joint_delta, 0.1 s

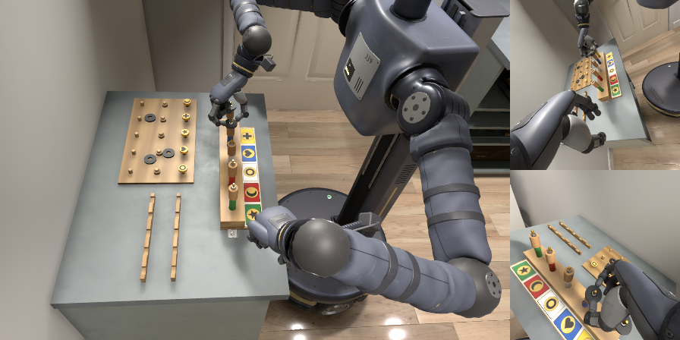R joints 77 42 -86 131 49 -70 87, 426 -28 116, -11 30 -95, 98 22 -5, 16, tips 17 25 107, 17 67 108, 6 45 65, -10 42 57, -22 41 52. L joints 26 71 -1 102 110 -99 -54, 414 390 204, 0 0 -100, -21 98 0, 31, tips 15 -24 124, 24 -70 125, 6 -70 125, -10 -40 66, -21 -39 60. Torso joints 671. Base. Camera 571 695 829, -19 -61 -77, -98 21 8

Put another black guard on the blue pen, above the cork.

R501499501500502499500504t500497500i500503500m500500500r500500500l500500500 L500500500500500500500499t501500500i500500500m500500500r500500499l501499499 B500500500
